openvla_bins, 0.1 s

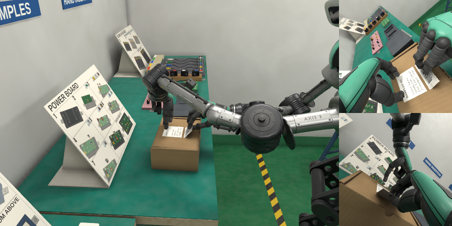R 77 45 1017, -69 58 43, -70 -69 -21, 0, tips 14 41 123, 24 52 125, 6 52 125, -10 43 56, -22 41 51. L -8 31 1024, 2 91 41, -11 41 -90, 36, tips 15 -21 124, 23 -72 125, 7 -73 125, -10 -40 66, -21 -39 60. Base. Camera 571, -3 -91 -42

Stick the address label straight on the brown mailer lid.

128 128 128 128 128 128 0 128 128 128 128 128 128 128 128 128 128 128 128 128 128 128 128 132 129 128 128 128 96 128 128 128 128 128 128 128 128 128 128 128 128 128 128 128 128 128 128
